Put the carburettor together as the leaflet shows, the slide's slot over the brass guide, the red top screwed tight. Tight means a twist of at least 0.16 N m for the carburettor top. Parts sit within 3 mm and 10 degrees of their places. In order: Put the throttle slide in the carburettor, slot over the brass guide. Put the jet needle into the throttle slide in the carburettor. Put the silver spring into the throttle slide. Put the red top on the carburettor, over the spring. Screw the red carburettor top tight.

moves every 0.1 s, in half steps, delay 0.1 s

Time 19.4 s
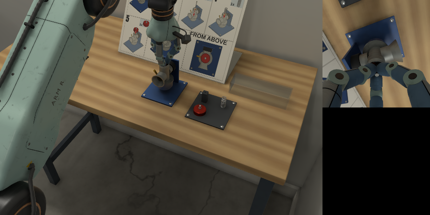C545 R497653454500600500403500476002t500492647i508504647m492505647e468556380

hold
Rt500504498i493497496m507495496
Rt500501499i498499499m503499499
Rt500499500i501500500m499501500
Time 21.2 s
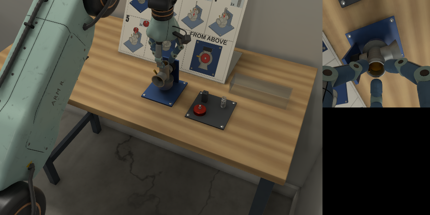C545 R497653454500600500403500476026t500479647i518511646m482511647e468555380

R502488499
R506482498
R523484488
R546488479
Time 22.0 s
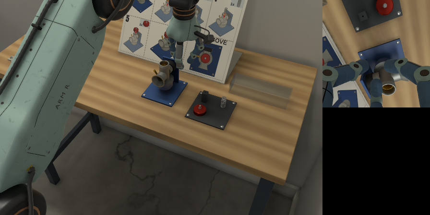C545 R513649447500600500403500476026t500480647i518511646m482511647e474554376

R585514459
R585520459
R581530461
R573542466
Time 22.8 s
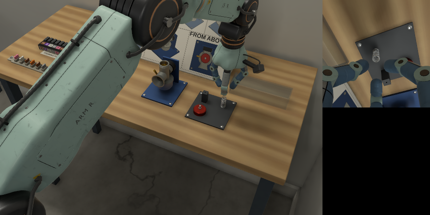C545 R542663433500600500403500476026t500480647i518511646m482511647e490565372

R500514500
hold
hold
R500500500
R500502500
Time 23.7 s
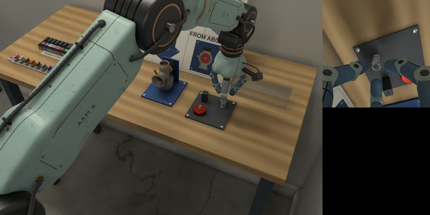C545 R542669433500600500403500476026t500480647i518511646m482511647e491568373

R500522500
R500516500
hold
hold
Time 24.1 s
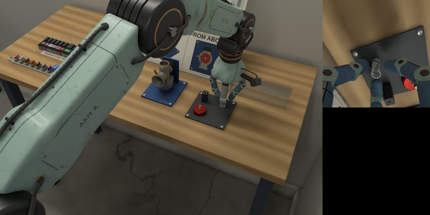C545 R541673433500600500403500476026t500480647i518511646m482511647e492570374

R500500500
hold
Rt500506500i497498501m504497500
hold
Rt500506500i496498500m505497500
Rt500506500i495497500m505497500
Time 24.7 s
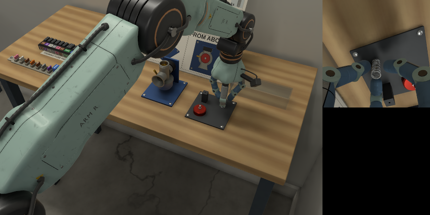C545 R541673433500600500403500476020t500484647i517510647m484509647e492571374

Rt500506500i495497500m505498500
Rt500506500i495497500m505497500
Rt500503498i497498498m503498498
Rt500505496i493496495m507496495
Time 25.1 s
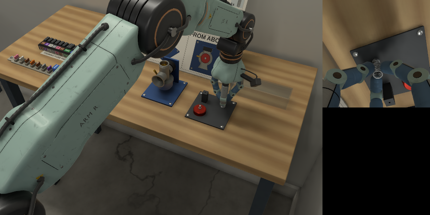C545 R541673433500600500403500476011t500489648i513508648m488507648e492570374

Rt500509495i489494493m511493493
Rt500509495i488493493m512493493
R500498500i489494494m512494494
R500488500
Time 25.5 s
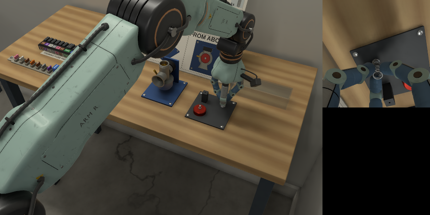C545 R541673433500600500403500476009t500490647i512507646m488506646e492571374

R500472500
R496452501
R493432503
R478416511
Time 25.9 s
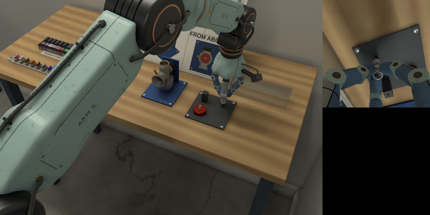C545 R541667433500600500403500476009t500490646i512507646m488506647e491567373

R462410518
R442416528
R427432534i490493494m513495493
R415450541
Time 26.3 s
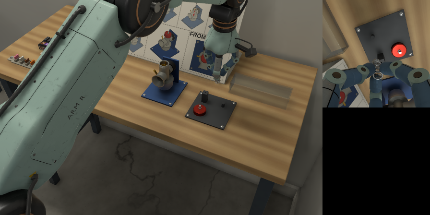C545 R533649437500600500403500476009t500490646i512507646m488506647e484557371

R408466544
R405478547
R404488545
R413498541
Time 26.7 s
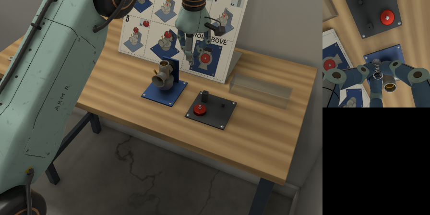C545 R514641446501600500403501476009t500490646i512507646m489506646e474552373

R426506536
R451514524
R473516513
R489512504
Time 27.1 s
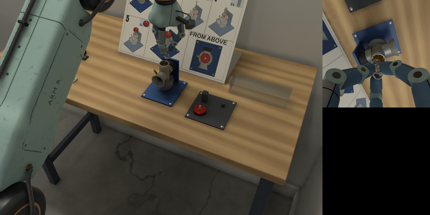C545 R498642454501600500403500476009t500490646i512507646m489506646e467552377

hold
hold
hold
R503508501
R503518501i489495494
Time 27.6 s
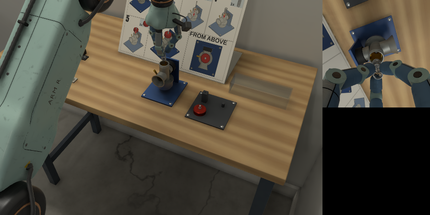C545 R497643454500600500403500476009t500490646i512507646m489506646e467552378

R502526499
R500528500
R500524500
R500520500
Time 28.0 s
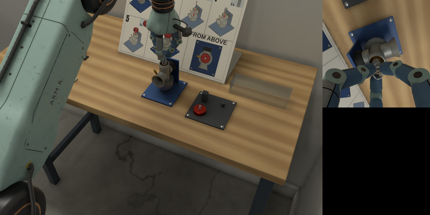C545 R497648454500600500403500476009t500490646i512508646m489506646e468554379

R500516500
R501514502
R501508502
hold
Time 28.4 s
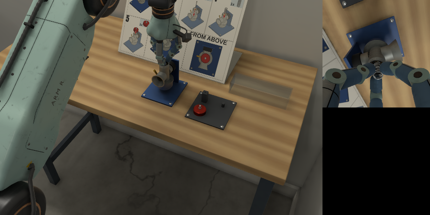C545 R497652454500600500403500476009t500490646i512508646m489506646e468556380

hold
Rt500505498i492495496m510496495
Rt500502500i497498499m503499499
Rt500499500i501501500m499501500
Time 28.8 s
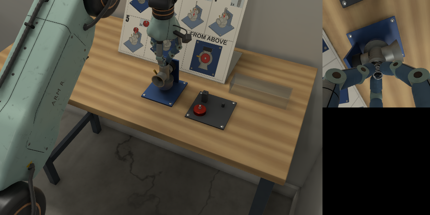C545 R497652454500600500403500476009t500490646i512507646m489506646e468556380

Rt500497499i503502500m497502500
Rt500495499i504503499m496502499
Rt500481499i515508499m486508499
Rt500481500i514508500m486508500
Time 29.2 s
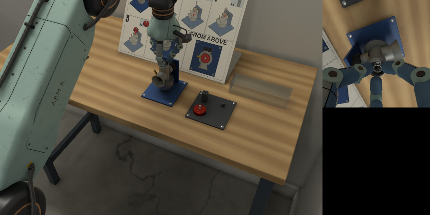C545 R497652454500600500403500476015t500487646i515509646m486508646e468556380

Ri511506501
Rt500494501
Ri501500500
hold
hold
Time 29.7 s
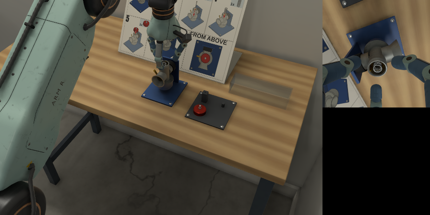C545 R497652454500600500403500476049t500468646i528517647m472516646e468556380

R500496500
R501488497
R504482494
R519482482
R535488464500498500500
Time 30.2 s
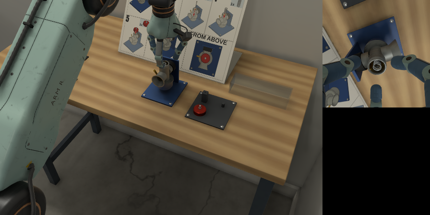C545 R497650454500600500403500476049t500467647i528516646m472516646e468554379

R550496448500488500500
R561502439500480500500
R566512434500474500500
R566522433500472500500
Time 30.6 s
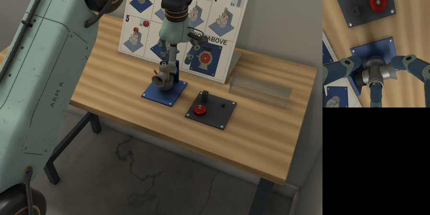C545 R506649445500600500404500471049t500467647i528516646m472516646e472550373

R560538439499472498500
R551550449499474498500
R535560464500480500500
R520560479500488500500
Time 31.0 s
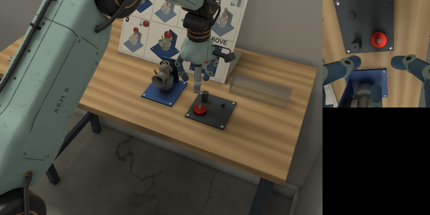C545 R520656431500600501414500450049t500467647i528516646m472516646e479549368

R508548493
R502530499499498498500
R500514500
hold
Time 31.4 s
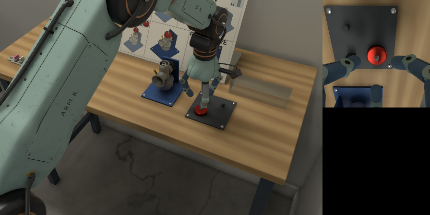C545 R523667428500600500417500445049t500467647i528516646m472516646e482554370

hold
hold
R505500496
R511500491
R520500485
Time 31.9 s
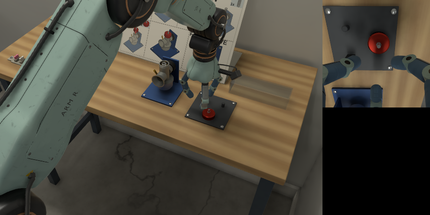C545 R524667428500600500417501444049t500467647i528516646m472516646e482554370

R527500482
R524502484
R515500490
R509500494
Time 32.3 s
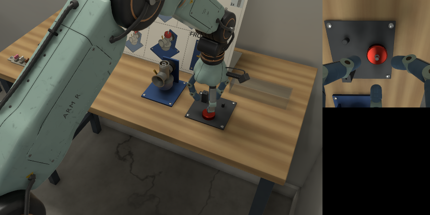C545 R528667424500600500417501445049t500467647i528516646m472516646e484554368

hold
hold
hold
R498510501
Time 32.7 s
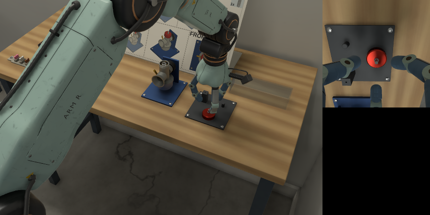C545 R529667424500600500417501445049t500467647i528516646m472516646e485554368

R500520500
R500532500
R500540500
R500536500
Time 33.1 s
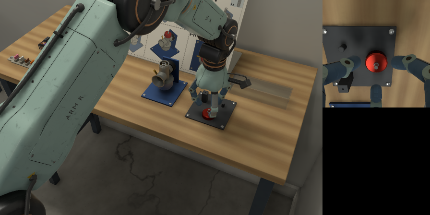C545 R529672424500600500417500445049t500467647i528516646m472516646e486556369

R500528500
R500518500
R500514500
R500508500
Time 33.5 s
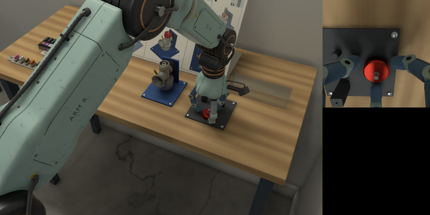C545 R529678424500600500417501445049t500467647i528516646m472516646e487560371

hold
R500500500
hold
Rt500506500i496498500m504498500
hold
Rt500506499m504498500
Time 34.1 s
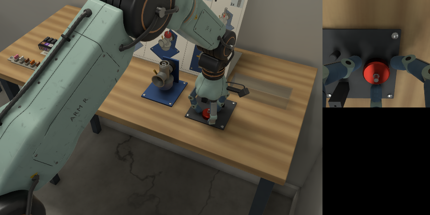C545 R529679424500600500417501445045t500470647i526515646m473515646e487560371

Rt500506500i496498500m504498500
Rt500505500i496498500m504498500
Rt500502500i496498500m504498500
Rt500503499i497498499m504497499
Rt500509496i490493495m511493495
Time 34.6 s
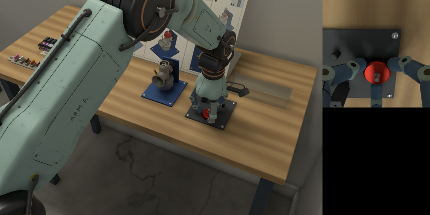C545 R529679424500600500417501445036t500475647i523513647m477514647e487560371

Rt500515493i483490491m518489491
Rt500516493i481489491m519489490
R500498500i482490491
R500488500
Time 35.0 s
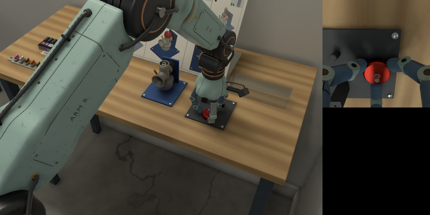C545 R529679424500600500417501445033t500477646i522513646m478513646e487560371

R500476500
R498458501
R493440505498498501500
R484422515500490500500
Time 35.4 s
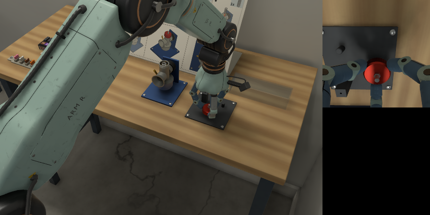C545 R529672424500600500417501444033t500477646i522513646m478513646e486557370

R473414524500484500500
R459420538500478500500
R447434550498476501500
R438450560498474501500
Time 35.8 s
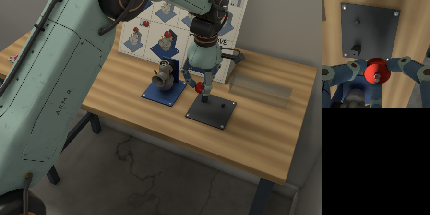C545 R522655430501600500425501434033t500477646i522513646m478513646e480549368

R433464564501474502500
R428478568501476502500
R428488568500478500500
R435498563500482500500
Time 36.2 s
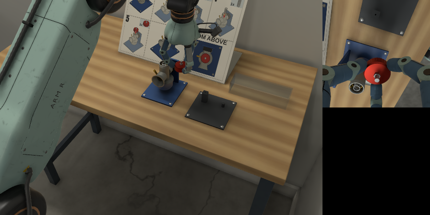C545 R507647444500600500439500421033t500477646i522513646m478513646e473549372

R447506550500490500500
R466514533
R481516518
R494512507
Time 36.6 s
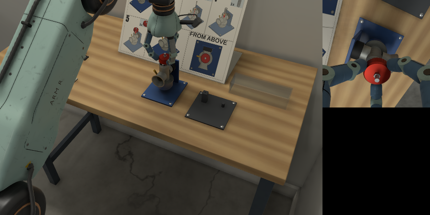C545 R497649454501600499444500417033t500477646i522513646m478513646e468554378

hold
R500500500
hold
R500500500
R500504500
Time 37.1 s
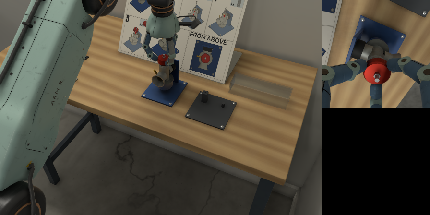C545 R497650454500600500444500417033t500477646i522513646m478513646e468555379

R501508502
R501512502
R501512502
R500510500
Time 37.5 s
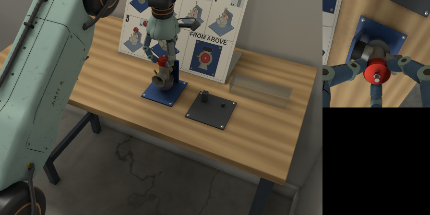C545 R497652454500600500444500417033t500477646i522513646m478513646e468555380

R500508500
R500506500
R500506500
R500506500
R500500500
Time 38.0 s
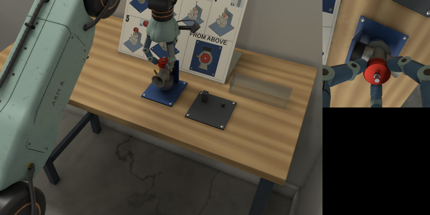C545 R497654455500600500444500417033t500477646i522513646m478513646e468556380

hold
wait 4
R499500498500502500500
R499502498500512500500
R500502500501526502500
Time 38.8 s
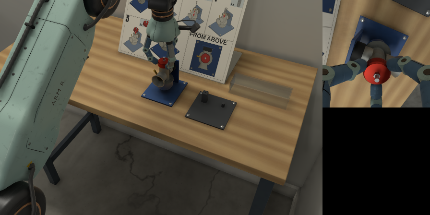C545 R497654455500600500442500418033t500477646i522512646m478513646e468556380

R499502498501546502500
R499502498500564500500
R500502500500584500500
R500502500500598500500
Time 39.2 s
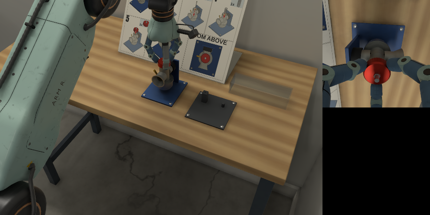C545 R497654454500600500420500440033t500477646i522512646m478513646e468556380

R499502498500602500500
R500502500501604502500
R500502500501604502500
R500500500501604502500
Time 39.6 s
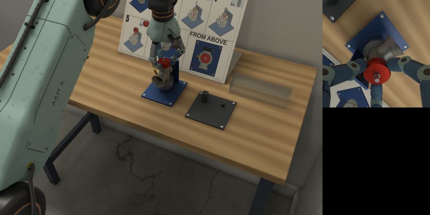C545 R497654454500600500401500512033t500477646i522512646m479513646e468556380

R498502501500604500500
R498502501500604500500
R500502500501604502500
R501500502501604502500
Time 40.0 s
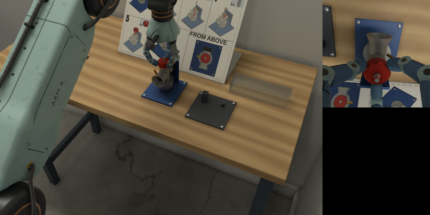C545 R497654454501600500446500584033t500477646i522512646m479513646e468556380

R501500502501604502500
R501502502500606500500
R501504502500606500500
R501504502500604500500
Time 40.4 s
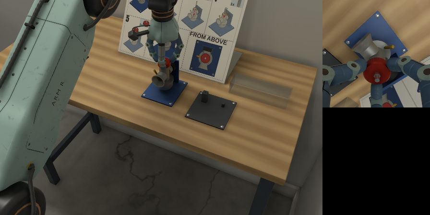C545 R497654454500600500521500598033t500477646i522512646m479513646e468556380

R501502502502604499500
R503502501502604499500t500514494i480491491m517489492
R503502501501604502500
R503502501501604502500
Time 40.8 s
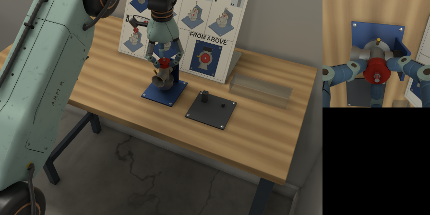C545 R496654454500600500584500554033t500477646i522512646m479513646e468556380

R503502501500604500500
R502500499500606500500
R502502499500604500500
R504502499500604500500
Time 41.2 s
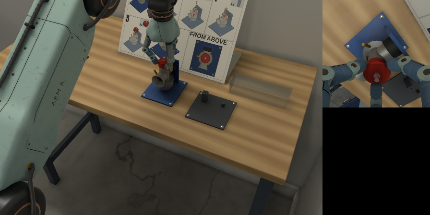C545 R496654454500600500599500489033t500476646i522512646m478512646e468556380

R504502499500606500500
R504502499500606500500
R502502499500604500500
R501502497500604500500
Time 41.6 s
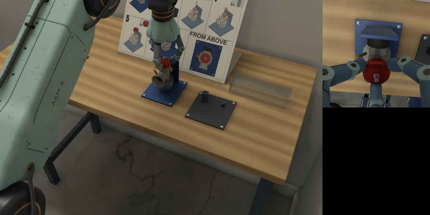C545 R496654454500600500555500416033t500476646i521512646m478512646e468556380

R501502497500604500500
R501502497500594500500
R501502497500556500500
hold
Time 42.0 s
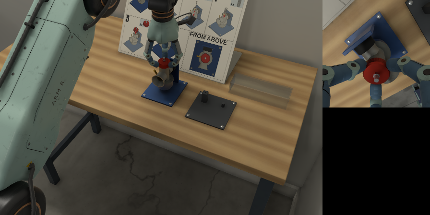C545 R497654454500600501492501400033t500476646i521512646m478512646e468556380

hold
R500500500500500500500
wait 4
R501502497500498500500t500509497i490494496m510494496
R501502497498494501500t500501500i499499500m501499500
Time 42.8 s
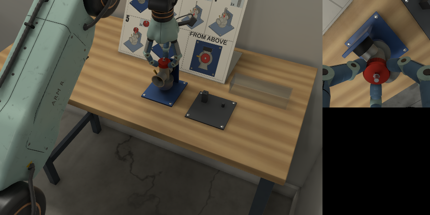C545 R497654454500600501484501401033t500476646i521512646m478512646e468556380

R501502497497482499500t500498500i502501500m499501500
R502504499499466498500t500497500i503502500m497502500
R500504500500440500500t500497500i504502500m497503500
R500500500500418500500
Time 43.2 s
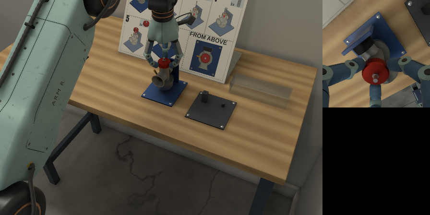C545 R497654454501600500498500400038t500473647i523513646m476513646e468556380

R500500500500404500500t500499499i501501500m499501500
R500500500500398500500t500498500i501501500
R500500500500396500500t500498500m500501500
R500500500499396498500
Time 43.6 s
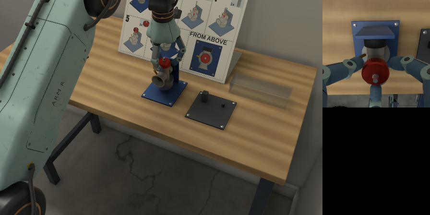C545 R497654454500600500561500421043t500471646i525515646m474515647e468556380

R500500500499396498500i501500500
R500500500500396500500
R500500500500396500500
R500502500500398500500
